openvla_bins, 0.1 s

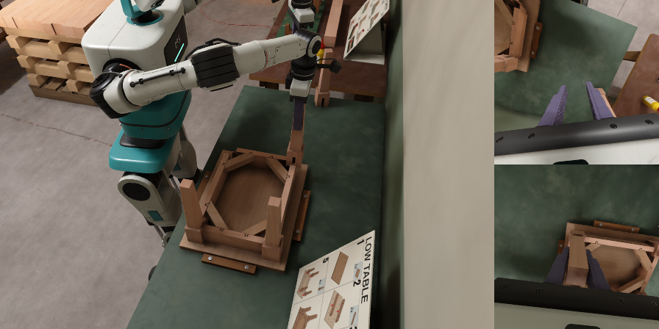R 156 -130 1125, 3 69 72, -26 70 -66, 32. L 172 -382 1268, 3 68 73, -19 -71 67, 41. Base. Camera 1765, -3 -68 -73

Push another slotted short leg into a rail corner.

128 130 131 128 128 128 2 128 128 128 128 128 128 82 128 128 128
